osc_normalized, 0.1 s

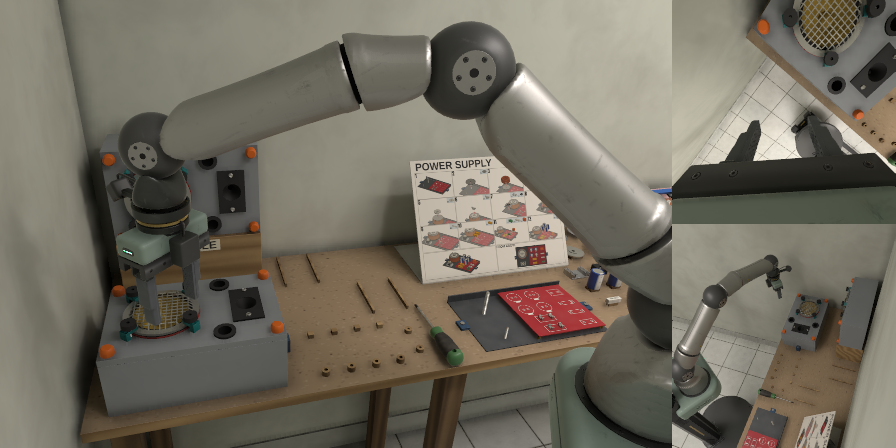R 668 126 260, 2 -1 -100, -21 -98 0, 60. Base. Camera 295 597 670, 26 -85 -45, -95 -31 4

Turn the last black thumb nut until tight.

[-0.002, 0.002, -0.015, 0.000, 0.000, 0.000, -0.09, 0.000, 0.000, 0.000]
